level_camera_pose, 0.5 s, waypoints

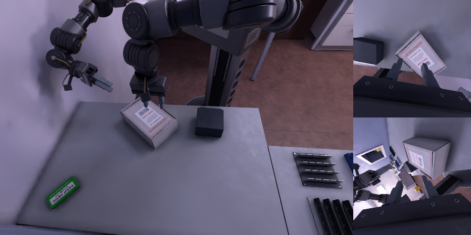R -308 497 510, 84 46 -29, -36 87 35, 50. L -107 481 394, 0 100 0, -99 0 16, 50. Base. Camera 701, -4 82 57, 100 5 0
R423624377584546471464587535050 L473620349500600500401500516050 B500500500

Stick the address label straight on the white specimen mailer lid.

done
